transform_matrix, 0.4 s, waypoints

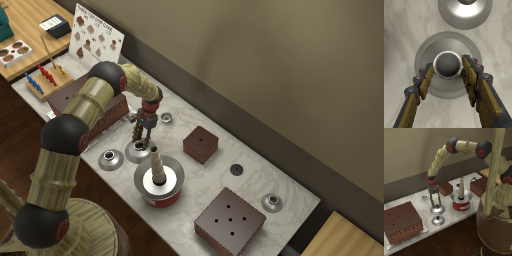R 495 363 57, -37 0 -93, 0 100 0, 50. Base. Camera 145 -493 1356, 36 48 -80, 78 -62 -2
matrix: -0.930 -0.001 -0.368 0.495 0.000 1.000 -0.001 0.363 0.368 -0.001 -0.930 0.057; gripper: 0.050
base: 0.000 0.000 0.000

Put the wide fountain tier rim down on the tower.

matrix: -0.929 0.000 -0.371 0.493 0.000 1.000 0.002 0.352 0.371 0.002 -0.929 0.217; gripper: 0.040
